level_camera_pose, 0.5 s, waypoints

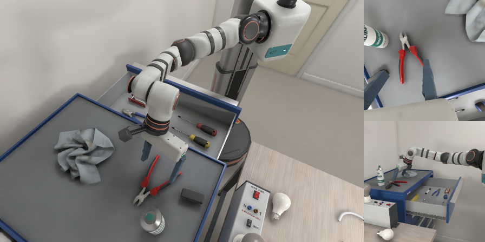R -91 509 218, -28 88 -38, -80 0 60, 96. Camera 739, 3 82 57, 100 -3 0
R477627304472588462420500560096

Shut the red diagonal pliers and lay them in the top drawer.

R474640300
